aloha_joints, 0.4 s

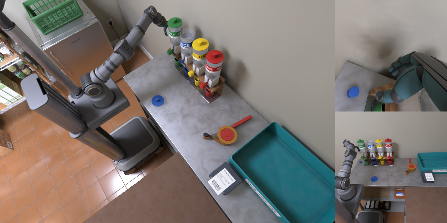R joints 12 63 62 57 93 -68 -110, 670 111 193, 0 0 -100, 91 -41 0, 48, tips 13 9 104, 17 69 105, 4 70 105. Torso joints 587. Base. Camera 131 -777 1082, 18 42 -89, 81 -58 -12
[0.207, 1.100, 1.081, 0.998, 1.623, -1.181, -1.927, 0.59, 0.013, 0.009, 0.104, 0.017, 0.069, 0.105, 0.004, 0.070, 0.105, 0.587, 0.000, 0.000, 0.000]

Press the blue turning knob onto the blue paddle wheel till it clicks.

[0.163, 1.266, 0.958, 1.018, 1.506, -1.028, -1.766, 0.59, 0.013, 0.009, 0.104, 0.017, 0.069, 0.105, 0.004, 0.070, 0.105, 0.587, 0.000, 0.000, 0.000]
